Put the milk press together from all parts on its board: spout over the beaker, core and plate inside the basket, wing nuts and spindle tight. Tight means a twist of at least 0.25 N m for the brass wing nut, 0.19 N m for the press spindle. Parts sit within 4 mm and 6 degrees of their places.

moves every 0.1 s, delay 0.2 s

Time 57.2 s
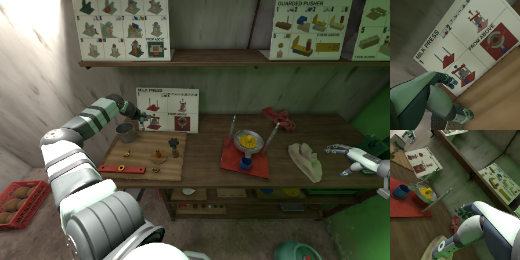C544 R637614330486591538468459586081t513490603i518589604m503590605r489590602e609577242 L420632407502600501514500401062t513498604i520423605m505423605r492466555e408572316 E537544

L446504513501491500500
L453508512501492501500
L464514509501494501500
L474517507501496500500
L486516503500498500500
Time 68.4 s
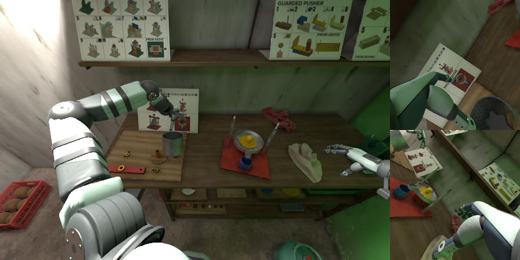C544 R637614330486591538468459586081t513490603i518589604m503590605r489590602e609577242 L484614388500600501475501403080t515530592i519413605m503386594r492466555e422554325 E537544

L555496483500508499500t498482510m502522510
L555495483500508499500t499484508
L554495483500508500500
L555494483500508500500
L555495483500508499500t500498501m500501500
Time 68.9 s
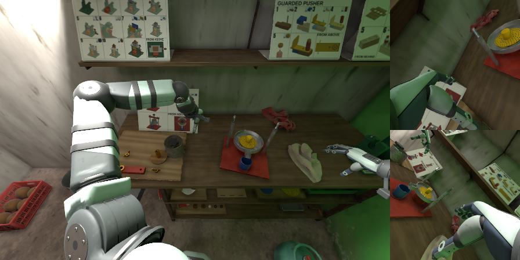C544 R637614330486591538468459586081t513490603i518589604m503590605r489590602e609577242 L513612380500600501461501408080t513512603i519413605m505410605r492466555e442544330 E537544

L555495485500509499500e545495504
L555495487500509500500e547498502
L556495490500508500500e550500500
L556494493500508499500
L555494500501509499500
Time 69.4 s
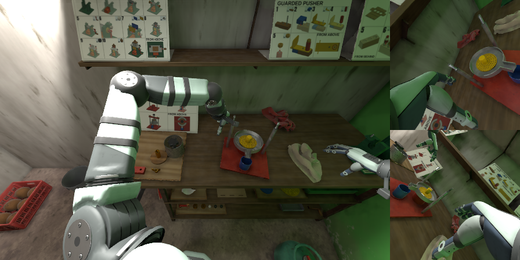C544 R637614330486591538468459586081t513490603i518589604m503590605r489590602e609577242 L539609374500600500449500414080t513510603i519413605m505411605r492466555e465540332 E537544

L554494507501509500500
L549497515500508500500
L543500523500508499500
L535507527501507499500
L527519523501506499500
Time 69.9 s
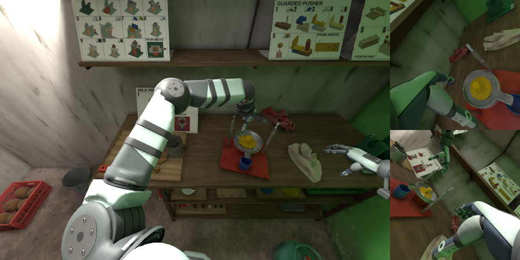C544 R637614330486591538468459585081t513490603i518589604m503590605r489590602e608577242 L566608380500600500436500423080t513510603i519413605m505411605r492466555e491545328 E537544

L517531515501505499500
L506537507
L499535501501501499500
L496526499
L496515499
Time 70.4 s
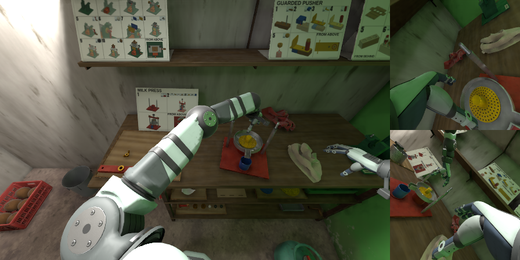C544 R637614330486591538468459585081t513490603i518589604m503590605r489590602e608577242 L575623387501600500431501428080t513510603i519413605m505411605r492466555e504562325 E537544

L497508499500500500500
L497505498
L498503498
hold
L497500498
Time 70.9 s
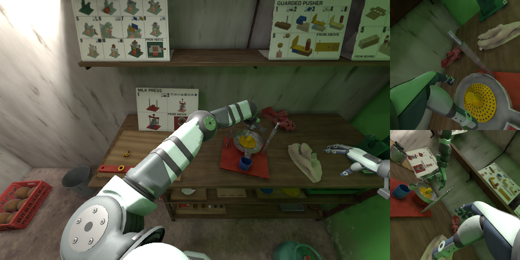C544 R637614330486591538468459585081t513490603i518589604m503590605r489590602e608577242 L575629388501600500431501428080t513510603i519413605m505411605r492466555e504565325 E537544

hold
hold
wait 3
L496499499
L494500499
hold
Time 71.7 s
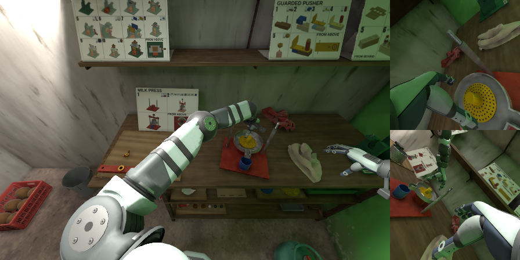C544 R637614330486591538468459585081t513490603i518589604m503590605r489590602e608577242 L575629388501600501431501428080t513510603i519413605m505411605r492466555e504565325 E537544

hold
hold
L497499497i501500500
L493500494t500496501i500503500m500504500
L485500490500501500500t500493501i500507500m500508500
